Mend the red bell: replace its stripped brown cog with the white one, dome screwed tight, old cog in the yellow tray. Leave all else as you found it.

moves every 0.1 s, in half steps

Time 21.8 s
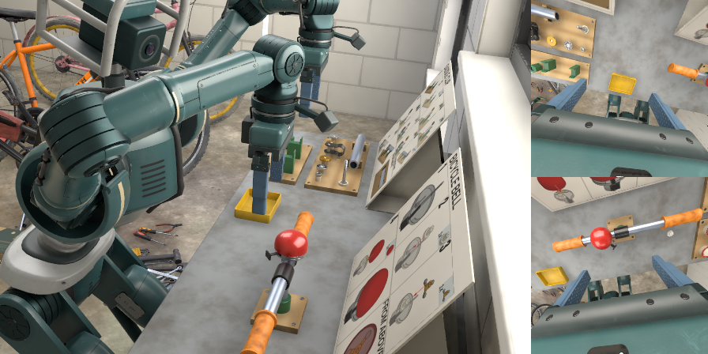C526 R509612465500600500477500403110e452570418 L529604553500600501478501402110e495564618

hold
R494504484500496500460 L497504481500504500462
R487508464500492500460 L497512462500508500500
R481512442500488500460 L494518439500514500500
R476516429500484500460 L491522424500516500500e520488443
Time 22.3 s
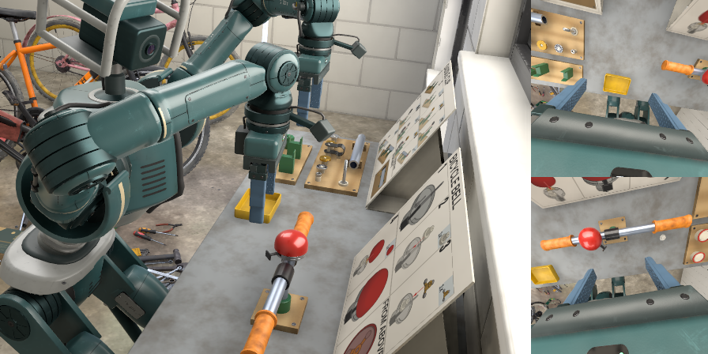C526 R507614457500600500484500401082e449574413 L528607543500600501471501404110e497563613

R473518417500482500460 L490524411500520500500e521488431
R469520409500480500460e448548458 L490528402500522500500e523492421
R468520406500478500460e447552462 L489528398498522499500e525498417
R468520406499478502460e450554465 L489528398498522499500e521502415
R472520414499482502467e457550473 L489528399498522499500e520506413
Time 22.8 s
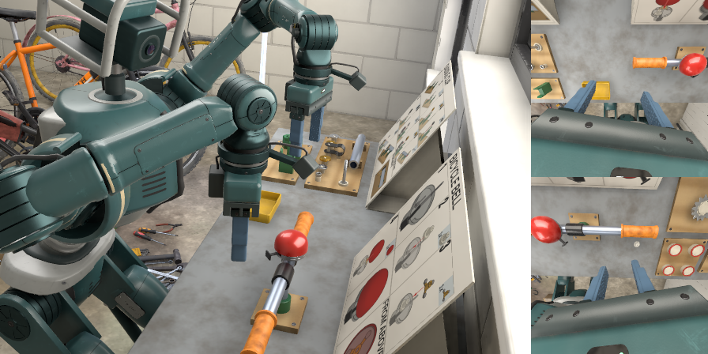C526 R499619433500600501503501400037e436588402 L526614517500600501453501412075e503561592

R475516426499484502500 L489530399498524499500e517512409
R480512444498488499500 L489530399498524499500e513516408
R485508459498492499500 L489528399500522500500e508522405
R492504477500494500500 L489528399500522500500e502526403
L490528400498522499500e497530405
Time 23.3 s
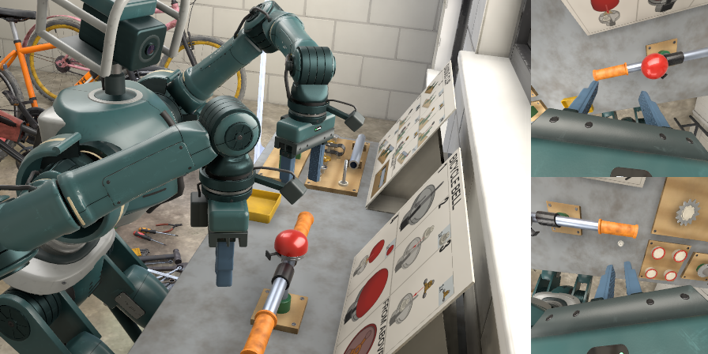C526 R495622421500600501512501401018e429596398 L523622490499600501435500424072e506566566

L491526409498520499500
L491524420498518499500
L494518439498514499500
L495512455499510497500
L497506477
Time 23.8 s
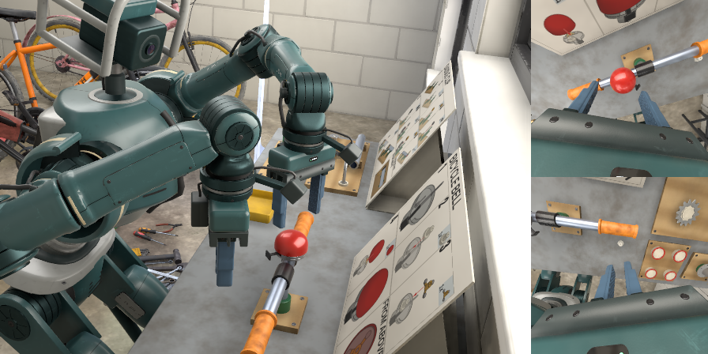C526 R495621421500600500512500401018e429596398 L521627473500600500426500433072e504574547

L499502493
hold
hold
L498520499
L494538498499500502500
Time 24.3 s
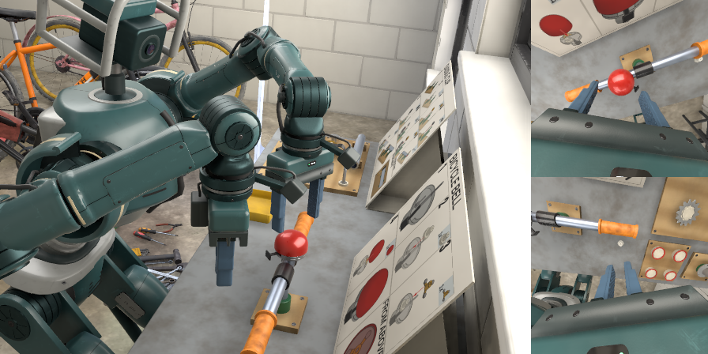C526 R495621421500600500512500401018e429596398 L520630473500600500426500433072e505575547

L494548498
L497544501
L499538502e504506500
L500528500
hold
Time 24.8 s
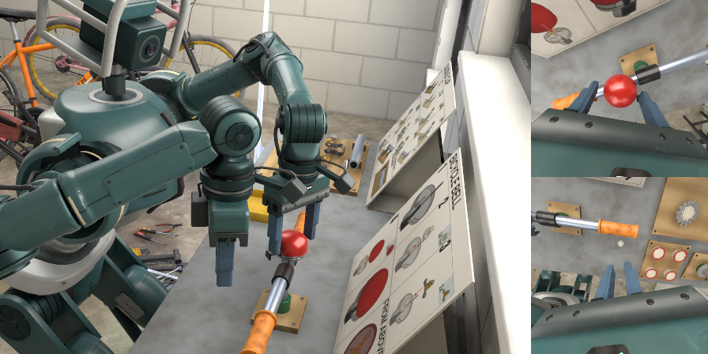C526 R495622421500600500512500401018e429596398 L520639473500600500426500433072e507578547

R500500500 L500504500
hold
L500500500500500500473
hold
hold
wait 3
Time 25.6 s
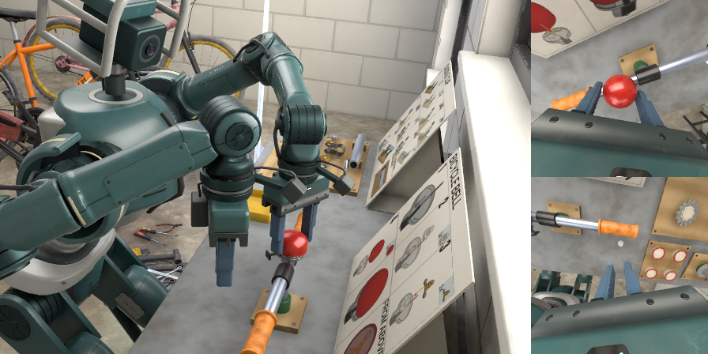C526 R495622421500600500512500401018e429596398 L520639473500600500426499433058e507578547

hold
hold
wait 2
L502500501501478498500
L502500501500450500500
L502500501500420500500
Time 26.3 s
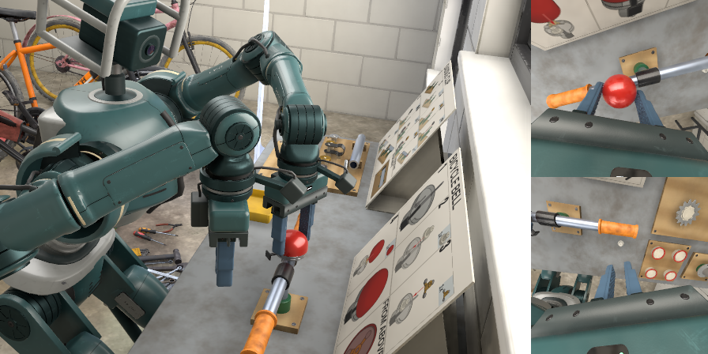C526 R495622421500600500512500401018e429596398 L520639473500600500437499422057e506577547

L502500501500396500500e479480493
L502498501500386500500
L502498501500386500500e486488496
L502498501500386500500
L502498501500386500500e496496498
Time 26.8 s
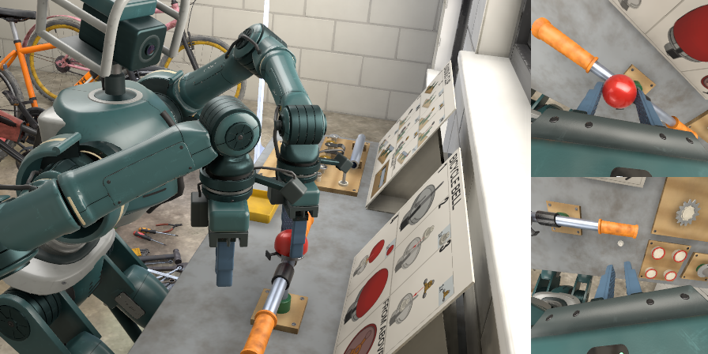C526 R495622421500600500512500401018e429596398 L520639473500600500530500405057e502574545

L502498501500386500500e501500503
L502498501497386501500e503500503
L502498501498386499500e501500503
L502498501500386500500e502500501
L502498501500386500500
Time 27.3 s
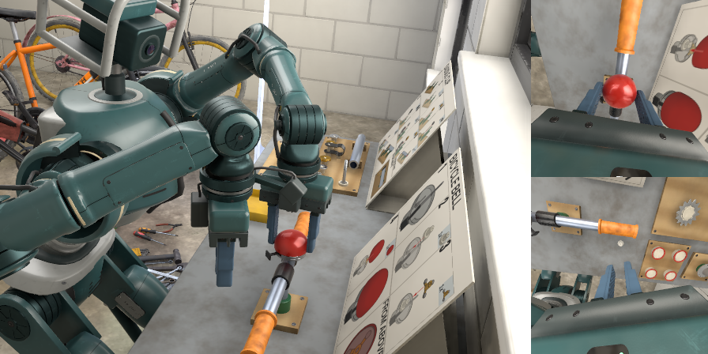C526 R495622421500600500512500401018e429596398 L520639473500600500597500478057e502574546

L502498501500386500500e498498499
L502498501500386500500e506506502
L502498501497386501500
L502498501497386501500e499498502
L502498501499386502500e500500500
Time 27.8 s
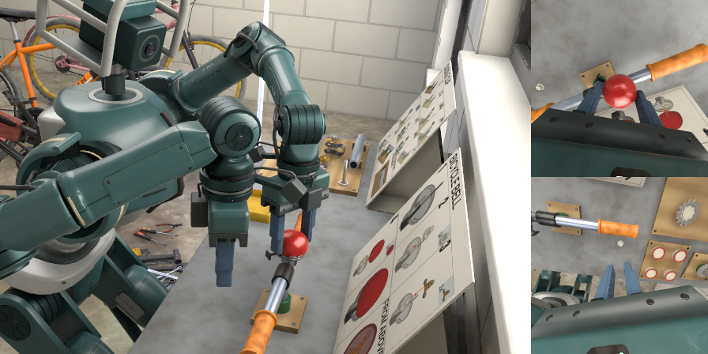C526 R495622421500600500512500401018e429596398 L520639473500600500569500572057e502573545

L502498501499386502500e502502501
L502498501497386501500e501498503
L502498501498386499500e501498503
L502498501498386499500e501498503
L502498501497386501500e501500503
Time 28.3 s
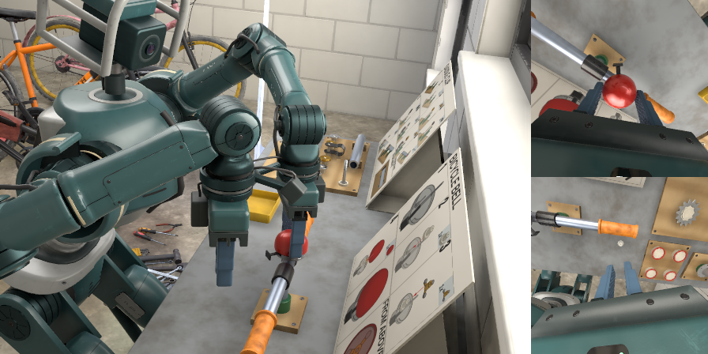C526 R495621421500600500512500401018e429596398 L520639473500600501473499596057e502574545

L502498501497390501500e497496503
L502498501498408499500e497494501
L502498501499432497500e503500503
L502498501499464497500
hold
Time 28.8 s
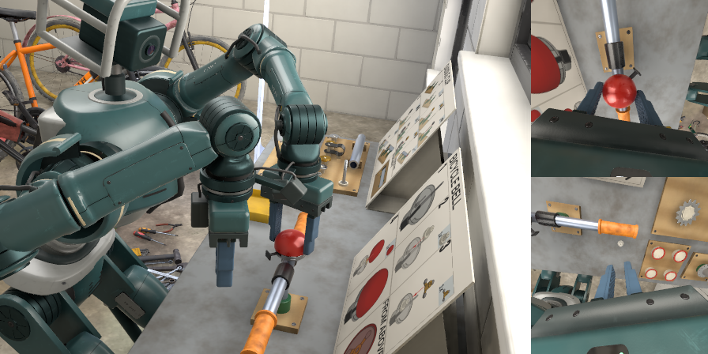C526 R495622421500600500512500401018e429596398 L520639473499600500416499555057e502574545

hold
hold
L502498501501500498510
L502498501499500497509
hold
